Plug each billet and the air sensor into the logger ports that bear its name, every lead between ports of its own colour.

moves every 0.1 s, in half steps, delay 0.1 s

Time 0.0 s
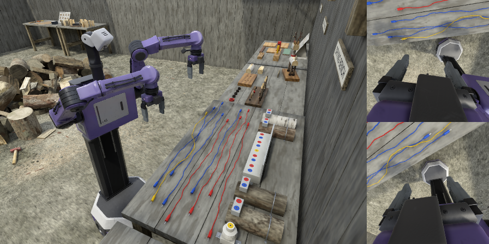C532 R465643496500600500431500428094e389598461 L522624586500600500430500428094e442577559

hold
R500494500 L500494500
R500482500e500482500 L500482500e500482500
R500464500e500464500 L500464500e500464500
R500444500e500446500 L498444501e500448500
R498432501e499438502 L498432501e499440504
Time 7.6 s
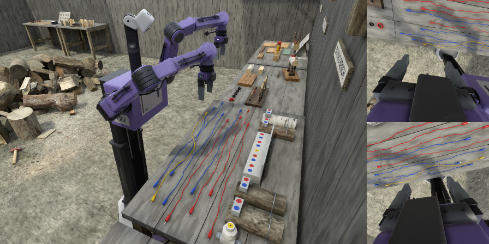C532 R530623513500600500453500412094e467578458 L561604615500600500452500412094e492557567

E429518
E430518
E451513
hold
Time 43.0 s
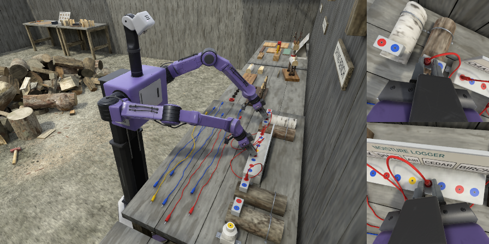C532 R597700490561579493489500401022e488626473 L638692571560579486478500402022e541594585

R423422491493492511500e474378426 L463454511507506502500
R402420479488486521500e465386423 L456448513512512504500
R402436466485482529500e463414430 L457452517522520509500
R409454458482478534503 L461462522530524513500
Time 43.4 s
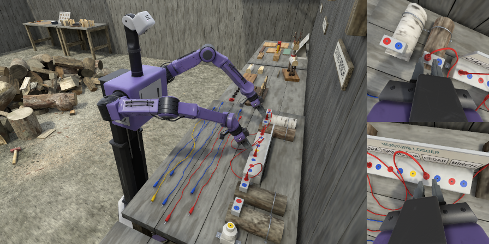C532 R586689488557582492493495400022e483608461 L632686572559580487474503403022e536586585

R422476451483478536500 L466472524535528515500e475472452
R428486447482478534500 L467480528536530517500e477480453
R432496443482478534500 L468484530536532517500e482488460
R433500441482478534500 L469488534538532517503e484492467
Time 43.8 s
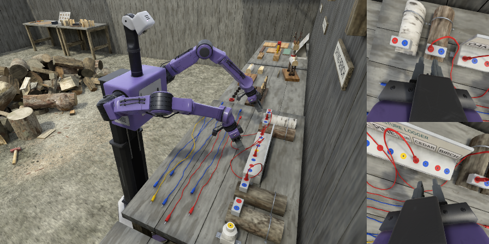C532 R574685480543590490507485401025e479602453 L627681576550586494459517411022e533581578

R432504439482478534500 L470492536538530517500
R436506438482478534500 L473498537538530517500
R436508438482478534500 L473502537538530517500
R438508437482478534500e486498477 L475506536536532517500
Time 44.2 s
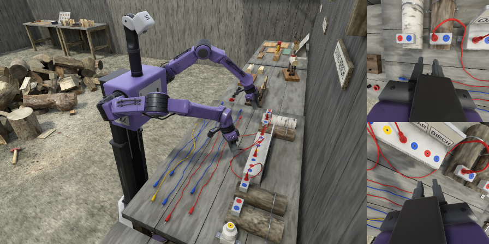C532 R564685470528595485522478405025e476601449 L622680582541591504442530424025e531581574

R438508437482478534500e486500477 L475508538536530517500
R438506437481478532503e486498479 L477510538536530517500
R438506437481478532500e487498481 L480512539538530517500
R438506437481478532500e488498483 L480514539538532517503
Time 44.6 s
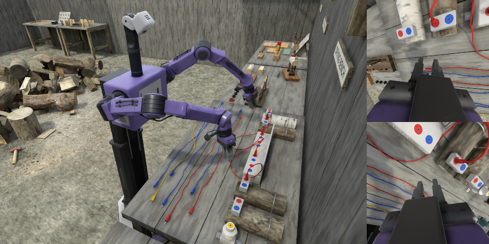C532 R554686460514596477538474411028e473601445 L618681588534593516427536442025e531582571

R438508439481478532500 L481514536538532517500
R438508439482480534500 L481514536537532515500
R440506438481480532500 L483516536537530515500
R440506438481480532500 L483518536537530515500
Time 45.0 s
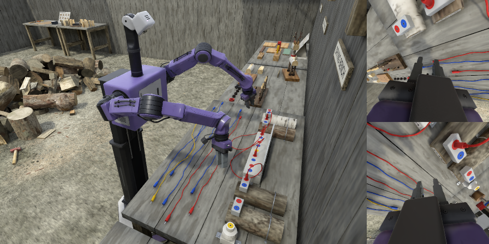C532 R543688448499594467554473421028e472600443 L614684594529591530414539467028e531585566

R440506438481478532500e489500487 L483518538538530517500
R440506438481478532500e488502485 L483518536536530517500
R440506438481478532500 L484520533536532517500
R440508438481480532503 L486520532536532517503
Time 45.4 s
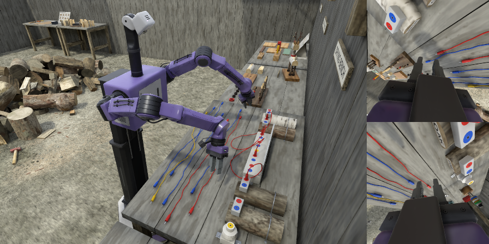C532 R534689438488589457568476431028e470600440 L612687600527586543407534490028e531589562

R440508438481480532500 L486522532538532517500
R441506440481480532500 L486522532537530515500
R441506440483478531500e491504486 L485526531537530515500
R441508440483478531500e491506486 L485526529537530515500
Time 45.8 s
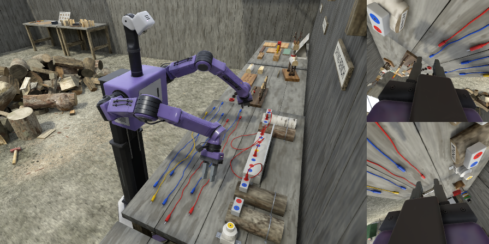C532 R526690429479582447578481440031e468599439 L610690605528580554404527510031e531595556

R441512440483478531500e491508486 L488528525537532515500
R441514440481480532500e494510489 L487528524538532517500
R441520440481480532500e496514489 L490534520536530517500
R444530441481480532500e495520487 L491538518533528516500
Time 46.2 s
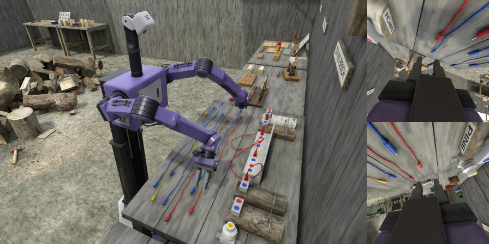C532 R515692418473571435588491453031e467601437 L607695609532569565406512533031e530603550

R448546448486482526500 L494544513527524512500
R460558457488486521500 L497544510522518507500
R474560473 L498540505512512504500
R487552486 L499530503
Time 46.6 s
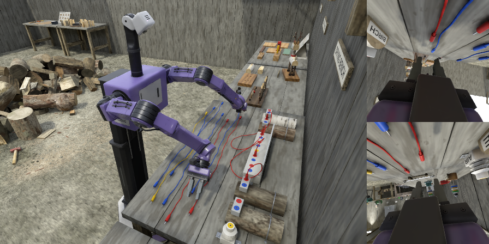C532 R508700410470562428592500461031e468606435 L607702611535562570410501544031e530613545

R494534496 L498520501503502501500
L500510500
hold
R500502500
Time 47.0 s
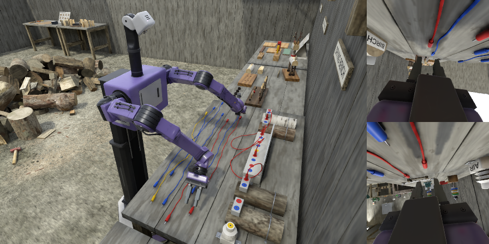C532 R508704410470562427592500461031e469609436 L607705611536562570411500545031e530616545

hold
hold
hold
R502518506500504500495 L497518499500500500495
R506536511500508500491 L497538497500500500491
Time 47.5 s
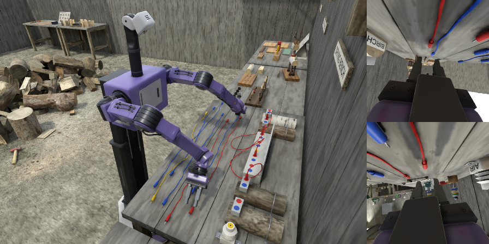C532 R508705410469562428592500461030e469610436 L607705611536561570411500545026e530616545

R506550513500510500500e522548514 L497554497
R508552510500508500500 L501556497
R504546505500506500500 L502548499
R501538502 L499536498
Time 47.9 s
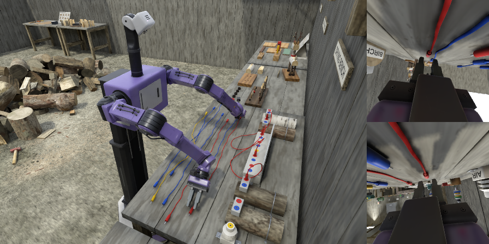C532 R509714412465562429590500456022e472617438 L606714611535561570411500545022e531623546

R498524501 L498522501
hold
hold
R503502501500500500478 L498508501498500501478
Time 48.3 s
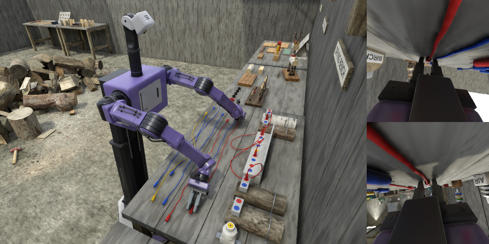C532 R508716412465562429590500456022e473619439 L606715611536561571411500545020e531625546

hold
hold
hold
hold
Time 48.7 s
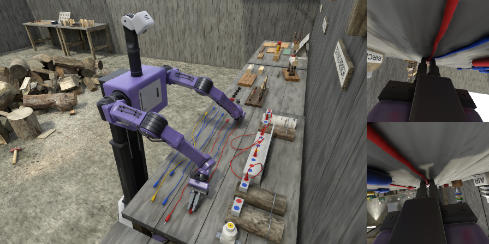C532 R508716412465561429590500456011e473619439 L606715611536561571411500545011e531625546

hold
R502480499 L501470497496498499500
R502460499501502497500 L501434497491494499500
R502442499504508488500e476446481 L501400497482486496500
R498438501505516479500e467446473 L496386495472478493500
R498440501509522471500 L494392489464474489500
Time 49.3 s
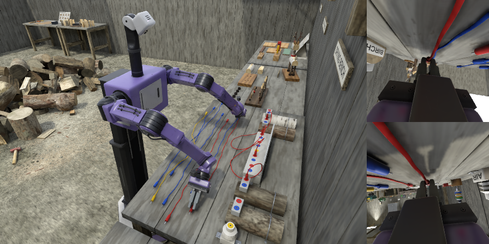C532 R509710412466563431589498454011e471613437 L607706610534565568409504541011e531611547

R500446500512526466500 L497404480460472488500
R504452501512528462500 L500416470460470488500e487394547
R508454499512530462500 L501424461458470489500
R513456500511530460500 L499430449457470487500
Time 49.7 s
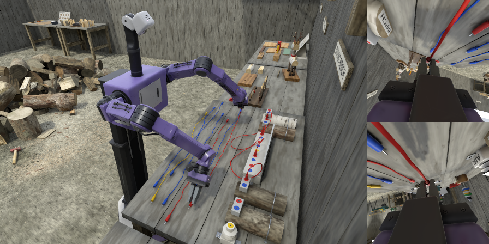C532 R509701412470574439580485442011e463605431 L606690607529576559405517525011e529593555

R515456501512530462500 L499434441457470487500
R517458500513530459500 L498442433460470488500
R522460501514530461500 L500452426460470488500
R525462500513530459500 L502462421460470488500
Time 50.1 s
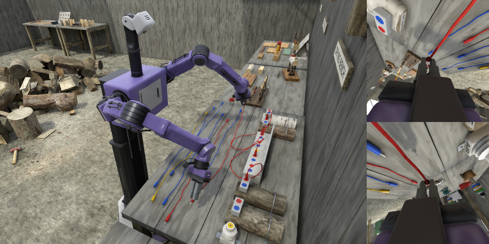C532 R512694412479584451562473426011e456599428 L606679596526586543404529501011e525582560

R530464500512530462500 L503470416458470489500
R534468499512530460500e461492480 L503476412457470487500
R536470500512530462500 L503480412457470487500
R538472500511528460500 L503484410459470487500
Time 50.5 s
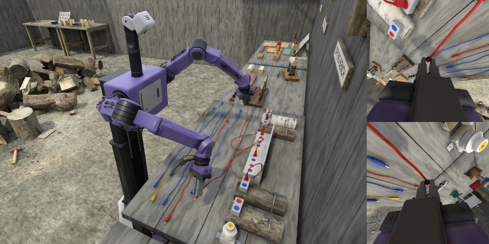C532 R516689412489590459545468417011e450597425 L607675584526592529408533480011e523577563

R540474499512528460500 L503486410460470488500
R542476498513528459500 L502488408460470488500
R544480499513530459500 L502486408457470487500
R546482499513530459500 L502486408457470487500
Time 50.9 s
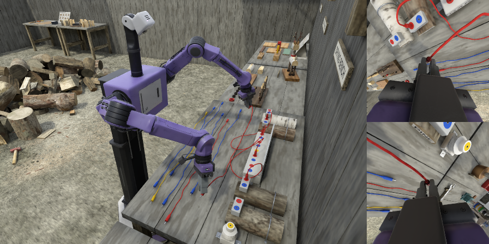C532 R524684412505594467520467408011e446596423 L607672568530595511416532455011e521574564

R546484499512530460500 L502486408457472487500
R546484499512530460500 L504488408460472488500
R548486498512528460500e486508490 L502490408460472488500e490494495
R550488497513528459500e488512489 L504492408460470488500
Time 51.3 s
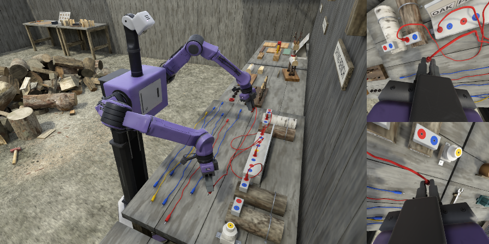C532 R530682412518594471500470404011e443596422 L608671555536593497426527438011e519572565

R550490497513528459500e490512491 L504496408459470487500
R550492497513530459500e495512493 L503502406459470487500
R550494497512530460500 L504512408459470487500
R552498497511530460500 L503524412460472489500
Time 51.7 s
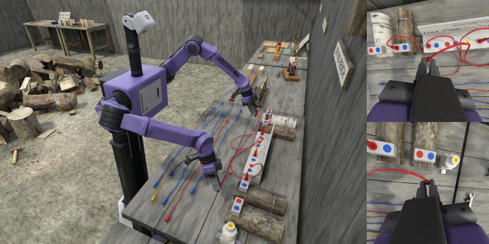C532 R538681412534590474479480404011e442598420 L609670540544588484439516422011e518572563

R553500494511528460500 L503540418463474490500
R555510494512528462500 L503564429469478490500
R556518491511526464500 L503586442476484491500
R551528489508518474500 L501598461
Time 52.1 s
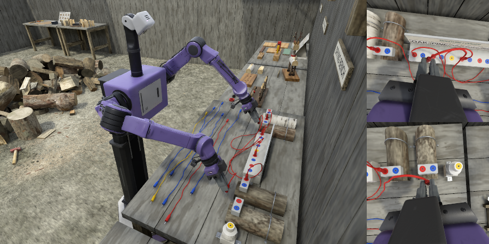C532 R547681411549583473461493408011e445600421 L610677527553581474452503412011e524577564

R542532487505512483500 L502598480493496498500
R530532489 L502584493
R519526493 L500566500
R511516496 L498540501
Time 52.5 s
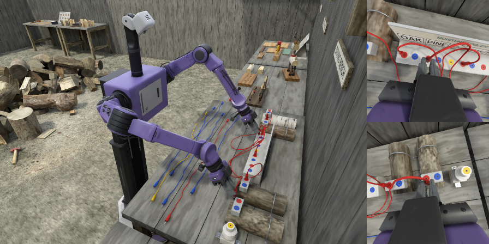C532 R554687409554579472454500411011e450604422 L610693523555579472455500411011e532587566

hold
hold
hold
hold
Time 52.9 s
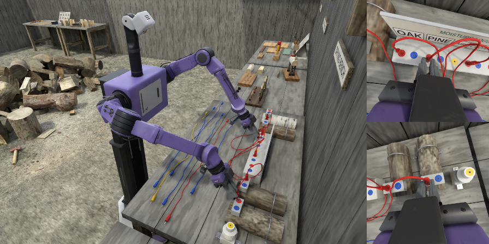C532 R555688409554579472454500411011e451605422 L610696523555579472454500411011e533588566

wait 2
R508502499 L508502493
R517504500 L514506485
R522506501 L515508482
R517506500 L511508483
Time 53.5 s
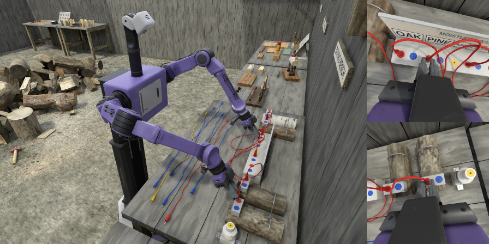C532 R557688409554579472454500411011e453605423 L611696522555579472454500411011e533590564

R510508499 L506510492
R504510501 L502510495
R500516500e506516498 L500514500
R500520500 L500518500
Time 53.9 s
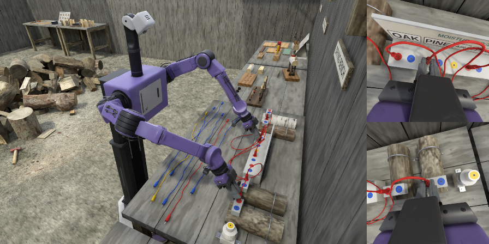C532 R558690409554579472454500411011e454607424 L612698520555579472454500411011e533592563

L500516500
R500512500
hold
hold
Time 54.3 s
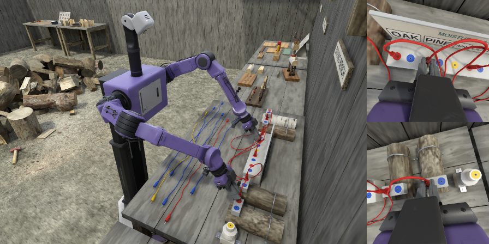C532 R558691409555578471454500411011e454608423 L612699520555578472455500411011e534593563

hold
hold
R500512500503500503500 L502512499501500504500
R502520499 L502520499
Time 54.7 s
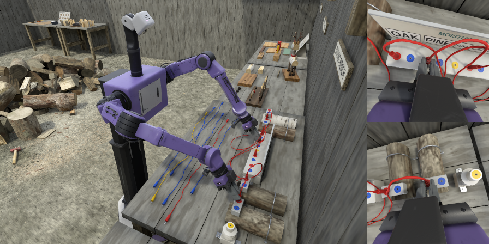C532 R558691409555579472454500411011e454608424 L612700520555579472455500411011e534593563

R502528499504500505500 L501528497504500505500
R502536499 L501536497504500505500
R502536499503500508500 L501536497
hold
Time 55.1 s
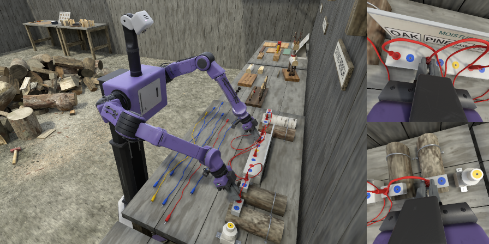C532 R558693409555579472454500411011e455609424 L612701520555579472455500411011e535595562

hold
hold
hold
R502516499503500503500 L502516499501500504500
R500506500500500500500 L500506500501500502500
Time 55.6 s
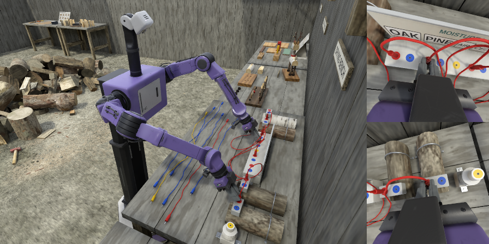C532 R558693409554579472454500411011e456609424 L612701520555578472455500411011e535595562

R500500500 L500500500
R500496500499500498500 L500496500500502500500
hold
R500494500
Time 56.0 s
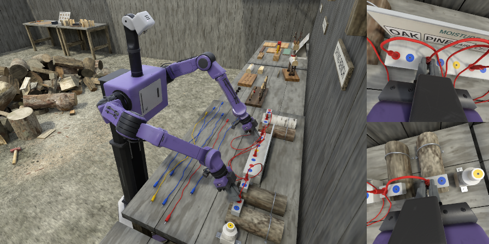C532 R558693409555579472454500411011e455608424 L612701520555579472455500411011e535594563

hold
hold
hold
R500494500499500498511 L500496500499500498511
hold
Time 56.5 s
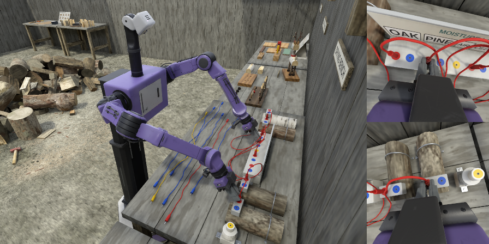C532 R558693409555579472454500411019e455608424 L612701520555579472454500411022e535594563

L498498501
hold
hold
hold
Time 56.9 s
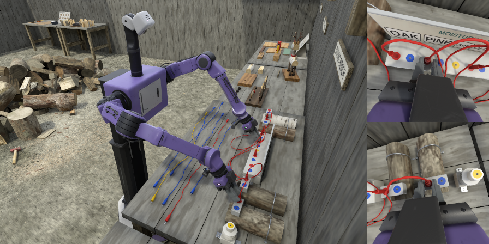C532 R558692409555578472454500411022e454608424 L612701520555578472454500411022e535594563

hold
hold
R487484506 L479472514
R477468512499498503500 L460444526503502501500
R464454519498494507500e462468488 L446422553512508504500
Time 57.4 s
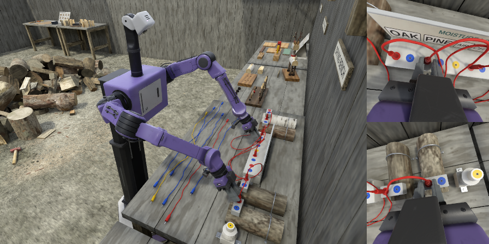C532 R557692409555578472454500411022e453606423 L611699521555578472454500411022e533590565

R455448524494490515500 L443420573523516507500
R454454525493482523500 L456434587531522510500
R457462523490478531500 L471454593536526513503
R459474523490472537500 L489476595539528514500
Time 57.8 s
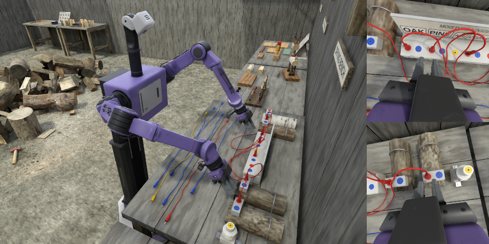C532 R550683412551582472460494409022e448601422 L603687532550583476447509416023e524577566

R462480524488472540503 L498490598541528513500
R459486527489470542500 L504498598541528513500
R457488528487470541500 L506502597541528513500e497506484
R454494527487470541500 L508504595540528512500e503512484
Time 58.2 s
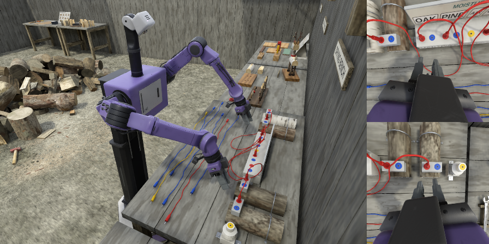C532 R543680417535590473480479404025e448597424 L602685549540591490432522430025e522575565

R456498526488470540500 L509506594538528512500
R458504525488472540500e517494511 L513506593538526512500
R459506527488470540500 L513508593538526512500
R461508528487470541500 L511508593538526512500
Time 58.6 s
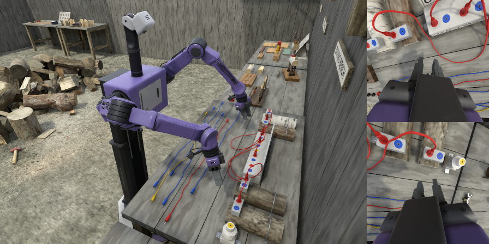C532 R537680420521593471499471404025e449595425 L603686562534594502422529445025e524577564

R460512526487470541503 L511506593538528512503
R460514526487472541500 L511506593538528512500
R460516526488472540500 L513506593540528512500
R463516528488472540500 L513508591540528512500
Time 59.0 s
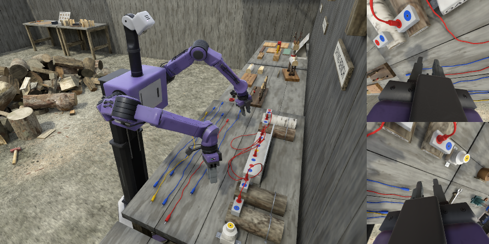C532 R530682424505594466521466408028e454593429 L605687577528594517412532465028e527581564

R464518525488470540500e536504524 L513506591540528512500
R464518525487470541500e536506524 L511508592538526512500
R464520525487472541500 L513506591537526510500
R465520527487472541500 L513508591537526510500
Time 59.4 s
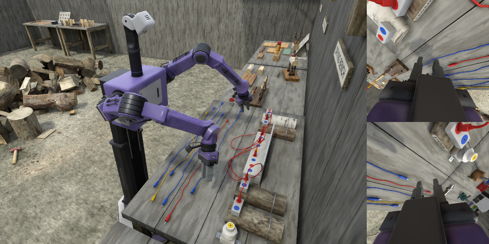C532 R524685429489590458546467417028e459594433 L607689594525590534406531488028e530585563

R467520526488472540503 L513506591537528510503
R467522526489470540500 L512506589538528512500
R468524524488470540500 L512506589538528512500
R468526524488470540500 L512506589540528512500
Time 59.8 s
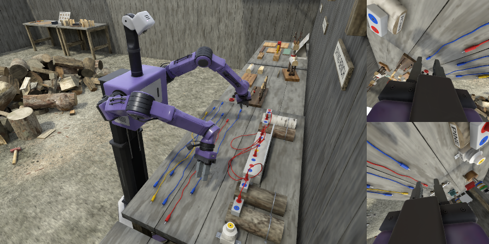C532 R518689433477583449565474429031e465595438 L609690608526584549403525509031e533590563

R470526523487472541500 L514508588540528512500e516550484
R472528523487472541500 L514510588539528510500e515554482
R474532522487472541500 L513514586537528510500e517562483
R477536521488472538500 L511520587537528510500e519568487
